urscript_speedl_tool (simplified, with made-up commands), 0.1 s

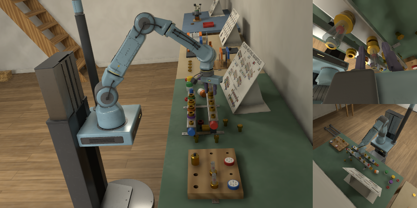R 190 631 1374, -1 100 0, 77 1 -64, 36. Base. Camera 1591, -5 44 90, 99 11 0

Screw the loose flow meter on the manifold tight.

speedl(in_tool([-0.032, 0.001, -0.001, 0.05, -0.03, -2.09]), a=5)
rq_move(126)
set_base([0.000, 0.000, 0.00])
